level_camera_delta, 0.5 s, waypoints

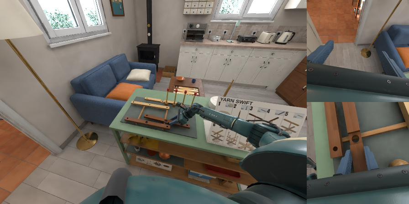R 133 585 478, -62 77 17, 27 0 96, 30. L -494 67 38, -74 50 45, 52 0 85, 110. Base. Head -16 40. Camera 622, 0 64 77, 100 0 0

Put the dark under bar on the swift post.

R557325501500499500470 L500500500 B500500500 E501500
